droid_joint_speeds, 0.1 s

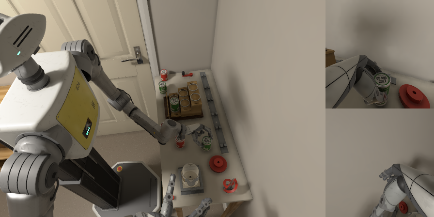R joints -13 35 20 136 -119 49 -83, 477 -257 1266, 54 84 1, 78 -49 -39, 104, tips 9 -10 133, 25 112 135, 7 113 135, -11 113 131. L joints 4 13 -41 84 -46 -46 123, 596 100 874, 53 -40 -75, -73 -66 -16, 47, tips 13 -16 134, 26 -80 135, 6 -79 135, -11 -43 67. Torso joints 925. Base. Camera 464 -420 1894, -8 60 -80, 99 0 -11

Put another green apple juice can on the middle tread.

[0.00, 0.00, 0.00, 0.00, 0.00, 0.00, 0.00, 0.00, 0.000, 0.000, 0.000, 0.000, 0.000, 0.000, 0.000, 0.000, 0.000, 0.000, 0.000, 0.000, -0.02, 0.06, 0.01, 0.24, 0.17, -0.12, -0.20, 0.68, 0.000, 0.000, 0.000, 0.000, 0.000, 0.000, 0.000, 0.000, 0.000, 0.000, 0.000, -0.017, 0.000, 0.000, 0.000, 0.00]
